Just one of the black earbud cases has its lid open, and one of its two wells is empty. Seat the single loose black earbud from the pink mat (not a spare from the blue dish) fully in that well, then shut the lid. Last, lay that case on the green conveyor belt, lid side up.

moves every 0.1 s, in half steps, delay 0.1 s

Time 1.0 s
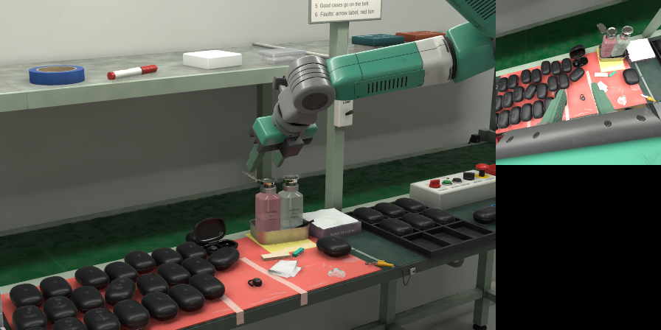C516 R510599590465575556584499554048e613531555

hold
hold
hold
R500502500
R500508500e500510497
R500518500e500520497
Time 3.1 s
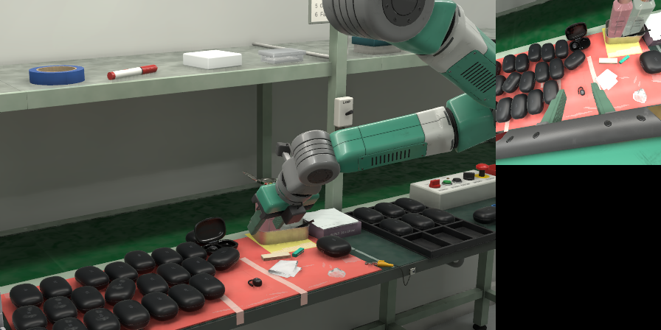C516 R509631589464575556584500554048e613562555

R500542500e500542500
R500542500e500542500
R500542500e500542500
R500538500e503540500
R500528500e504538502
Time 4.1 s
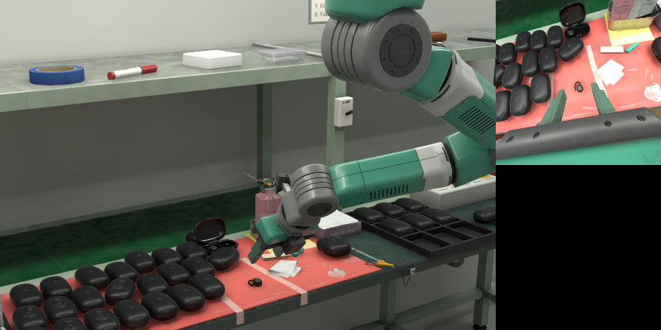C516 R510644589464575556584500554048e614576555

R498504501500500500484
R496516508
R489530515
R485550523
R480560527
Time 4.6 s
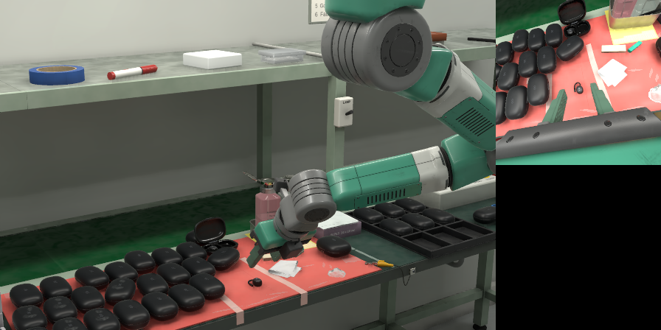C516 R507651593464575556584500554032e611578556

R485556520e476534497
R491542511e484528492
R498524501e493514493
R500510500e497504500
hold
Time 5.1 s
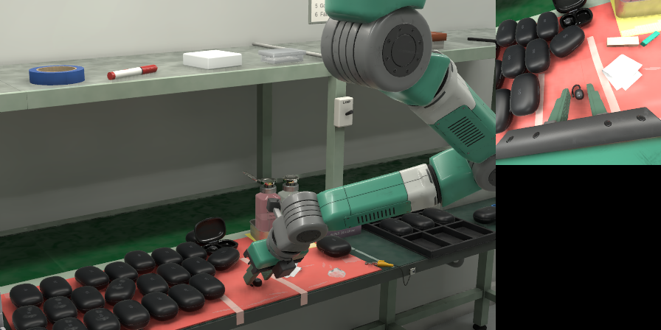C516 R506658595464575556584500554032e607583556

hold
R500500500500500500482
hold
hold
hold
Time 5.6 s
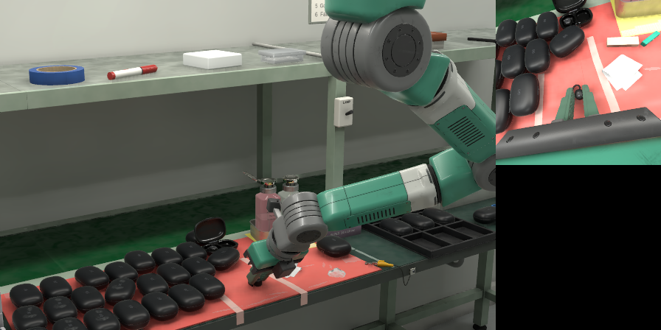C516 R506658595464575556584500554016e607583556

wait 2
R500482503500500500495
R499462508
R494442533500498500500
R490436561500496500500
R483452590500494500500e489454557
R481478607501492502500
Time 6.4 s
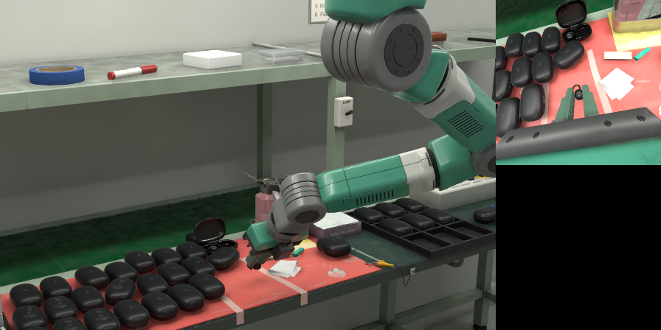C516 R504647605463575555583500556016e607575565

R480498613501490502500
R480502610501490502500
R483500590500492500500
R489500564500494500500e474478533
R496502532
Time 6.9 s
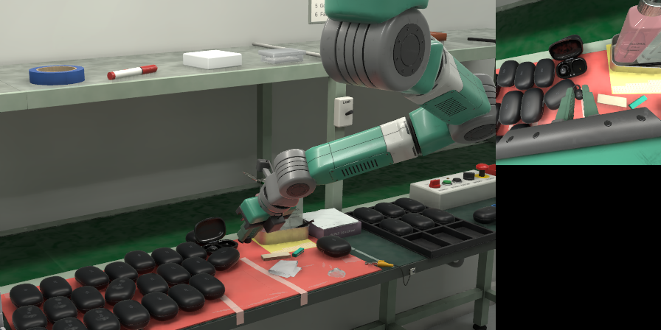C516 R500646627459574553579500561016e600566578

R499502513
hold
hold
R493504510
R483510522
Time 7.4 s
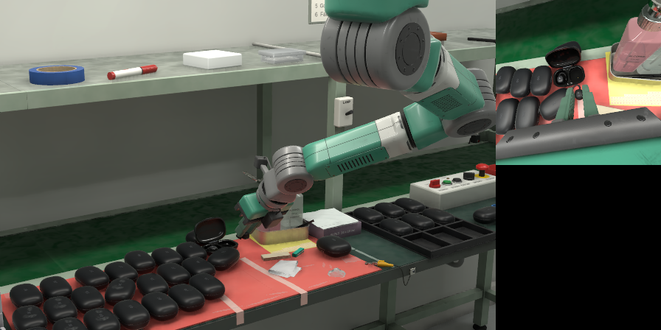C516 R499647630458574552578500562016e599566578

R469516536
R462520544
R464526543
R472528533
R486528518
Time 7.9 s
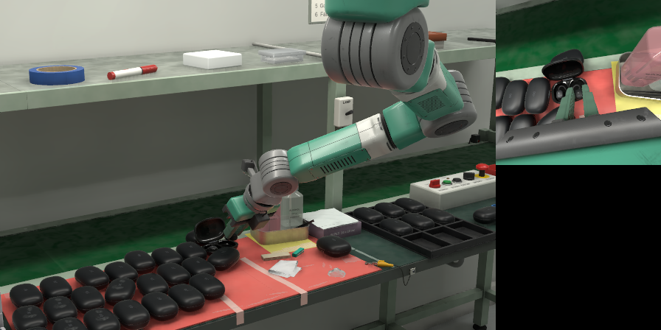C516 R491653640458574552578500562016e589568584

R493524507
R500516503
hold
hold
R502500499500500500510
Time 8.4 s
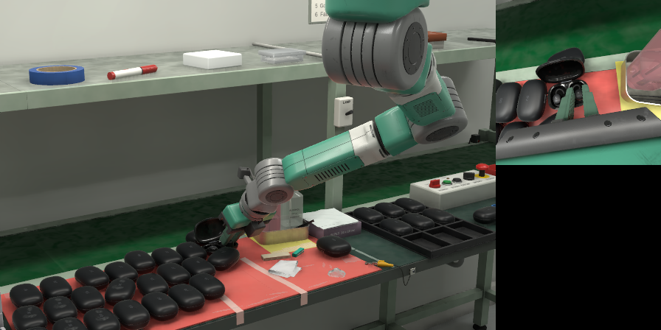C516 R491656640458574552578500562016e587570584

R500500500500500500508
hold
hold
R500498500
R502490499
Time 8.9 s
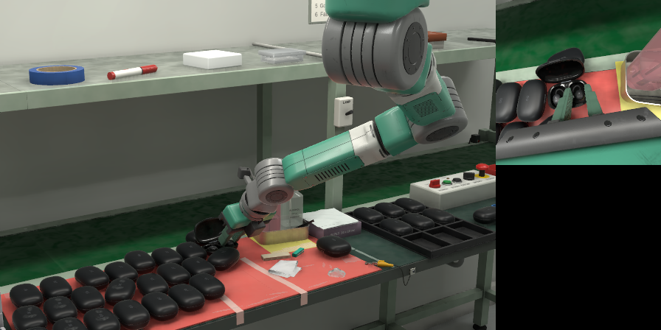C516 R491656640458574552578500562024e587570584

R500482500
R500484500
hold
hold
hold
R486498490501500502511
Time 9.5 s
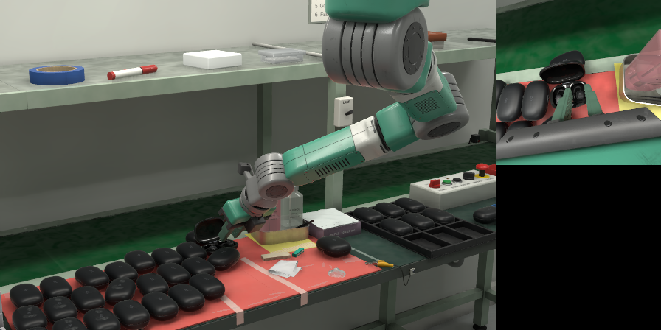C516 R491653640458574552578500562024e587569585

R472500481504500502500
R471506479e490530490
R484512487e491524491
R496512498e495516493
R500508500
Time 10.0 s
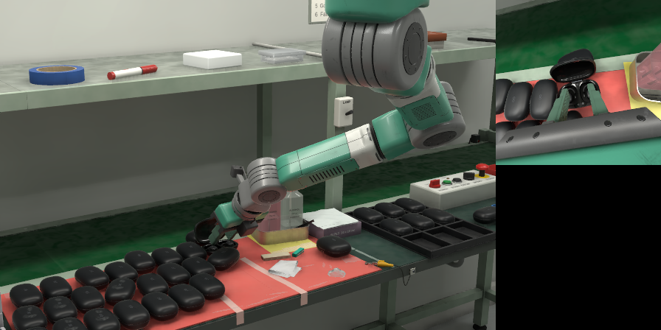C516 R486654637458573554578500562035e585574583

R498492501
R495472506
R485448520
R474434533
R464434543
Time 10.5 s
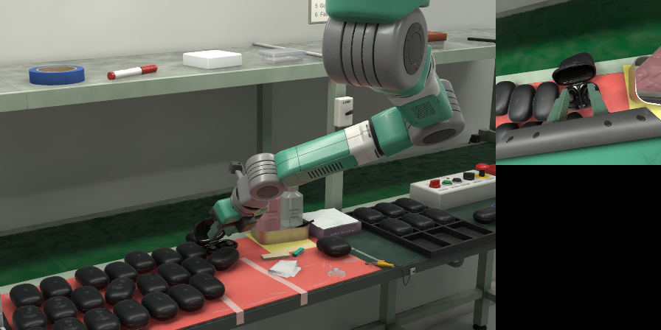C516 R484647640458573554579500562035e584568587

R462448547
R466480542
R474510533
R486528518
R495526506
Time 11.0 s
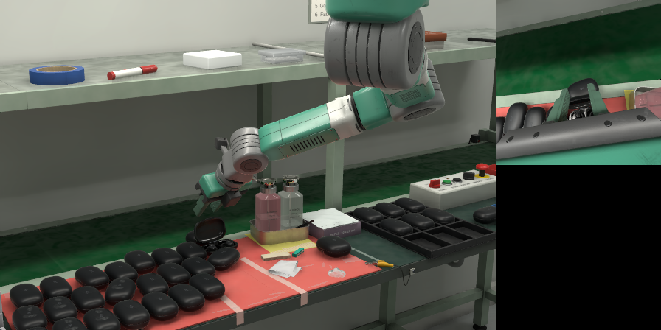C516 R477642649458573553578500562035e576564592

R504516495
R509504489
R516496481
R519494479
R521496475
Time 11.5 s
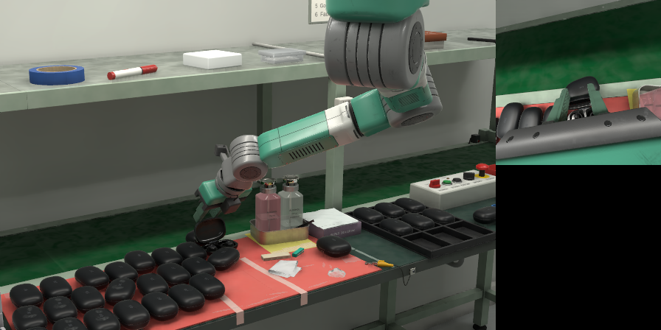C516 R478644647458573554578500562035e579565591

R524500471
R524504468e530512481
R524510468
R522522472
R518534477
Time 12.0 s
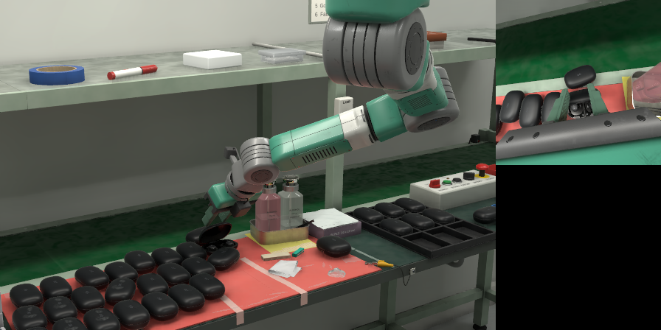C516 R485646639458573554578500562035e586567586

R511542487
R504538495
R506522505
R511508509
R518504514
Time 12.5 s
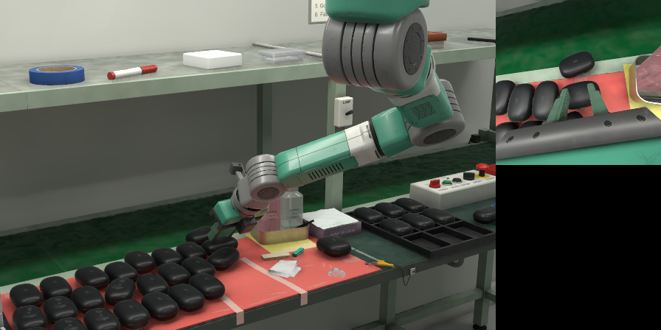C516 R486652638457573554578500562035e586571584

R519502516
R514492512
R508482504500500500540
R500476497502500503540
R500478493505500504540
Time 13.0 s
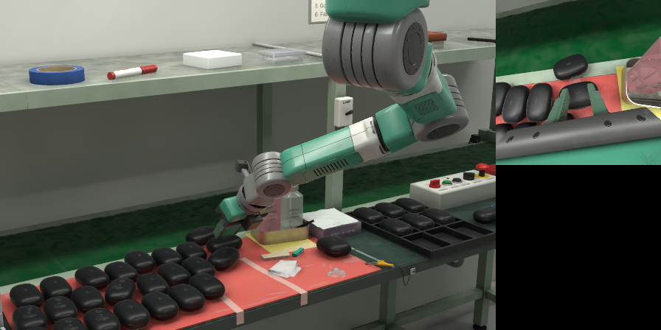C516 R489650640457573554578500562045e588569584

R500486493505500504540
R498494497501500502522
R498500501500500500500
hold
hold
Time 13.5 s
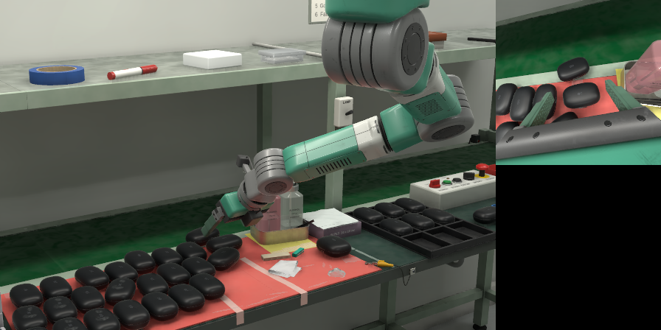C516 R489648639456571555578500562097e589569583

R502500499
hold
hold
R499512506500500500495
R497524510
R496532508500498500500
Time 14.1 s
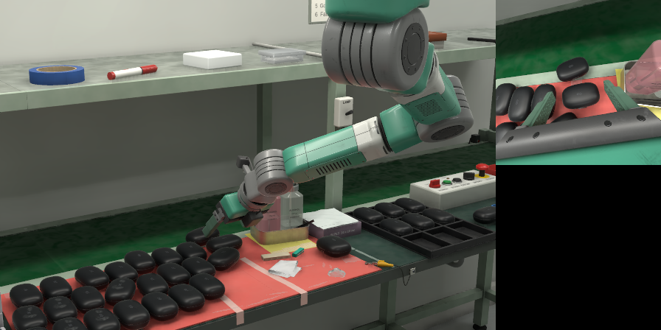C516 R489650640456571555578500562092e588570583

R497532502e491526491
R500532500e492528489
R500528500e493524490
R500518500e494512495
Re497504500
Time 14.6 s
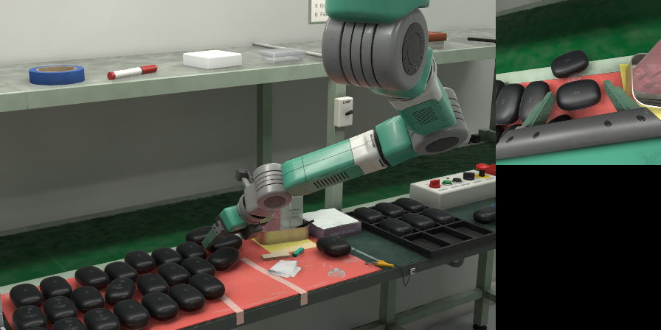C516 R488657641456571555578500563092e586575582

hold
hold
hold
R500500500500500500486
hold
hold
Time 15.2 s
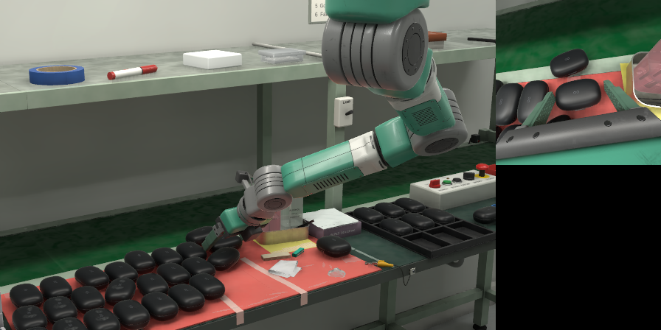C516 R488657641456571555578500563083e586575582

hold
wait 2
R500484500500500500492
R498464501
R493438505
R485426510
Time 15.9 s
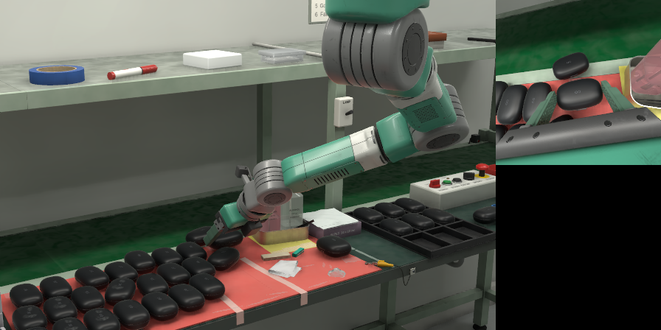C516 R488651641456571555578500563083e588571583

R456442529
R430468547
R406488557e407498542
R404494558e401502536
R405500560e394500531
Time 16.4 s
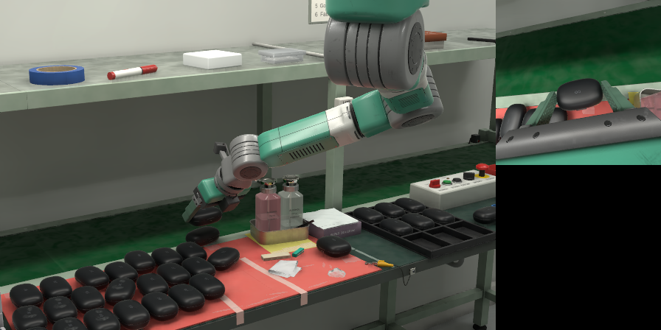C516 R472643651456571555578500563083e572566593

R409506558e394498527
R424524549
R446546534
R474560519
R490564507
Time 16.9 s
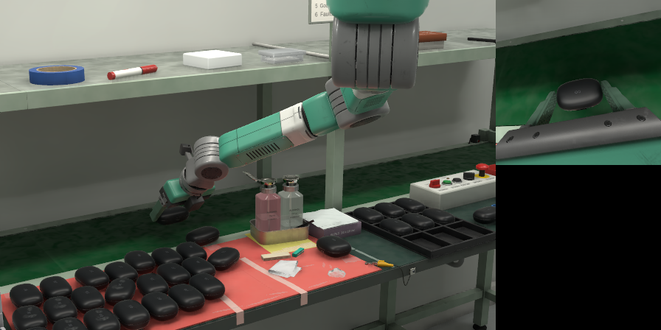C516 R455651661456571555578500563083e551569596

R503552500
R503538498
R502518499
hold
hold
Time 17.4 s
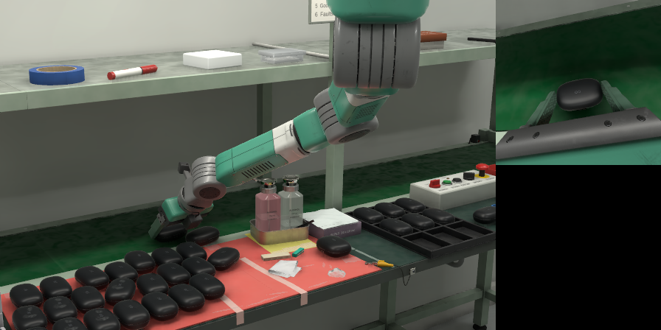C516 R455658661456571555578500563083e548573594

R501502502500500500519
hold
hold
hold
R499496498
R502482496
